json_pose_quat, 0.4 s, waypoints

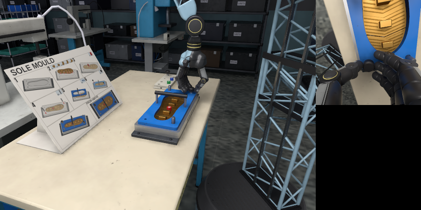R 361 -113 76, -1 0 -100, 69 -72 0, 26, tips 0 -25 176, 30 21 177, 0 24 179, -30 21 178. Camera 773 834 454, -23 -88 -42, -97 26 0
{"arm": {"position": [0.361, -0.113, 0.076], "rotation": [0.001, 0.928, 0.373, -0.005], "gripper": 0.026, "thumb": [0.000, -0.025, 0.176], "index": [0.030, 0.021, 0.177], "middle": [0.000, 0.024, 0.179], "ring": [-0.030, 0.021, 0.178]}}

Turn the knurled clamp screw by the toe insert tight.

{"arm": {"position": [0.360, -0.115, 0.076], "rotation": [0.001, 0.996, -0.094, -0.003], "gripper": 0.010, "thumb": [0.000, -0.018, 0.174], "index": [0.030, 0.020, 0.177], "middle": [0.000, 0.018, 0.177]}}
